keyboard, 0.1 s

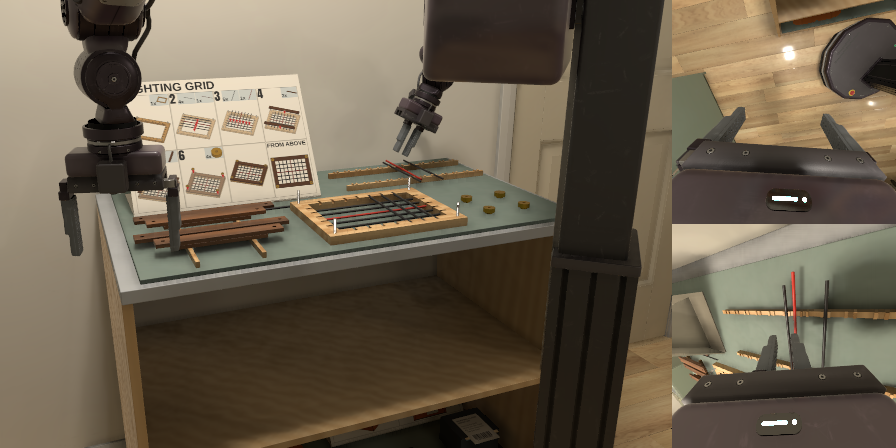R 169 388 1724, -44 88 -16, 83 47 31, 19. L -268 301 809, 0 100 0, 99 0 12, 110. Base. Camera 463, 0 32 95, 100 0 0

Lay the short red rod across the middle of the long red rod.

R> d1 f5
